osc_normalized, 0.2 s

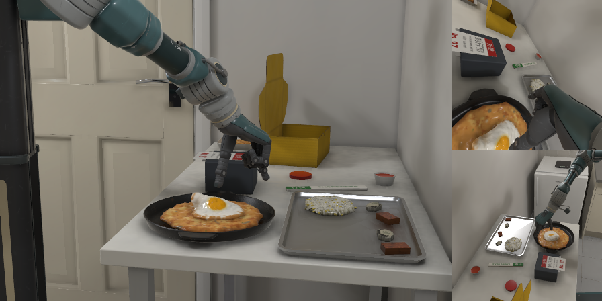R 408 -204 79, -1 0 -100, 87 49 -1, 70, tips 15 -12 123, 15 102 125, 6 44 74, -10 40 66, -21 39 60. Base. Camera 287 -1330 369, 7 98 -20, 100 -7 0

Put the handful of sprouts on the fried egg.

[0.279, 0.026, -0.001, -0.011, -0.004, -0.285, -0.46, 0.000, 0.000, 0.000, 0.000, 0.000, 0.000, 0.000, 0.000, 0.000, 0.000, 0.000, 0.000, 0.000, 0.000, 0.000, 0.000, 0.000, 0.000]
